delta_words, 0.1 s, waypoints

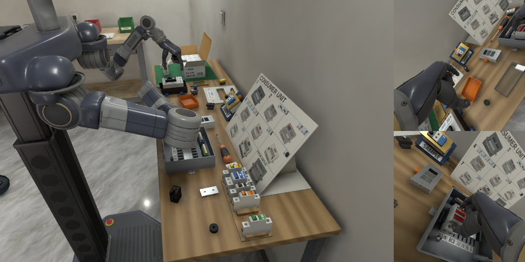R -75 588 858, 1 100 2, 99 -2 16, 24, tips 15 22 123, 15 76 125, 6 45 63, -10 43 56, -22 42 51. L -132 430 1210, 1 100 0, -97 1 26, 49, tips 15 -3 124, 15 -91 126, 6 -44 74, -10 -40 66, -21 -39 60. Base. Camera 656, -2 56 83, 100 4 0

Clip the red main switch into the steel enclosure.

R left 1 down 15 near 2 tipnear 1 close 15t501520495i503480496m500500500r500500500l501500500 L right 3 away 1 tipaway 0 open 1t500500500i500500500m500500499r500500500l500499500 B500499500
